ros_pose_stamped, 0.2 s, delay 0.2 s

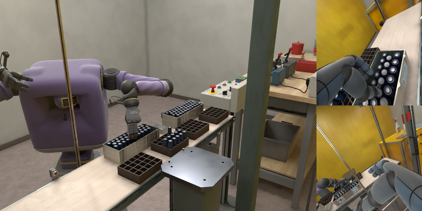R 423 -81 1191, -8 91 -42, 100 6 -7, 83, tips 17 -11 104, 26 92 107, 7 92 107. L 552 341 982, 1 -2 -100, -98 -18 -1, 30, tips 17 -17 105, 26 -62 106, 7 -62 106. Camera 1666 330 1529, -93 11 -35, 12 99 -2
right_pose: {position: {x: 0.4234, y: -0.0808, z: 1.1911}, orientation: {x: -0.591, y: -0.599, z: -0.350, w: 0.411}}
right_gripper: {position: 0.0826}
right_thumb: {thumb_x: 0.0167, thumb_y: -0.0108, thumb_z: 0.1042}
right_index: {index_x: 0.0263, index_y: 0.0917, index_z: 0.1066}
right_middle: {middle_x: 0.0072, middle_y: 0.0917, middle_z: 0.1066}
left_pose: {position: {x: 0.5520, y: 0.3413, z: 0.9820}, orientation: {x: 0.768, y: -0.641, z: 0.011, w: 0.003}}
left_gripper: {position: 0.0295}
left_thumb: {thumb_x: 0.0168, thumb_y: -0.0169, thumb_z: 0.1051}
left_index: {index_x: 0.0263, index_y: -0.0620, index_z: 0.1062}
left_middle: {middle_x: 0.0072, middle_y: -0.0620, middle_z: 0.1062}

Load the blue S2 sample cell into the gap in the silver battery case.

right_pose: {position: {x: 0.4233, y: -0.0806, z: 1.1912}, orientation: {x: -0.591, y: -0.599, z: -0.351, w: 0.411}}
left_pose: {position: {x: 0.5525, y: 0.3418, z: 1.0034}, orientation: {x: 0.767, y: -0.641, z: 0.022, w: -0.014}}
left_gripper: {position: 0.0314}
left_thumb: {thumb_x: 0.0172, thumb_y: -0.0157, thumb_z: 0.1051}
left_index: {index_x: 0.0263, index_y: -0.0615, index_z: 0.1063}
left_middle: {middle_x: 0.0072, middle_y: -0.0619, middle_z: 0.1067}
